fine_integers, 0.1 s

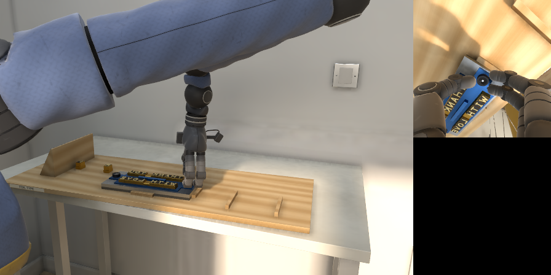R 643 -241 45, -2 10 -99, -78 -63 -5, 23, tips 0 -23 159, 15 22 160, -15 22 160. Base. Camera -232 -723 447, 87 42 -26, 44 -90 1
64308,-24054,4506,-27627,13121,931,2256,0,-2311,15884,1517,2210,16008,-1517,2181,15969,0,0,0

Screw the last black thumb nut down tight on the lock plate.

64220,-23936,4565,-29668,7036,618,2238,0,-2301,15886,1517,2220,16000,-1517,2136,15955,0,2,1
